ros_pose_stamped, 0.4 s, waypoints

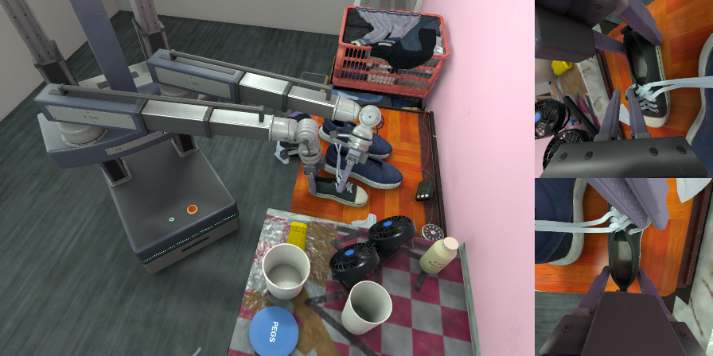R 570 412 32, 15 14 -98, 68 -73 0, 51. L 645 451 73, 28 -52 -81, -46 66 -59, 13. Camera 1034 -57 912, -52 31 -80, 53 85 -1
right_pose: {position: {x: 0.5704, y: 0.4118, z: 0.0323}, orientation: {x: -0.925, y: -0.366, z: -0.096, w: 0.040}}
right_gripper: {position: 0.0507}
left_pose: {position: {x: 0.6446, y: 0.4514, z: 0.0728}, orientation: {x: -0.276, y: 0.910, z: -0.304, w: 0.064}}
left_gripper: {position: 0.0128}

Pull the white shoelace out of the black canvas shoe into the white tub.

right_pose: {position: {x: 0.5692, y: 0.4131, z: 0.0324}, orientation: {x: -0.924, y: -0.369, z: -0.095, w: 0.040}}
right_gripper: {position: 0.0413}
left_pose: {position: {x: 0.6468, y: 0.4500, z: 0.0724}, orientation: {x: -0.277, y: 0.910, z: -0.302, w: 0.066}}
left_gripper: {position: 0.0125}
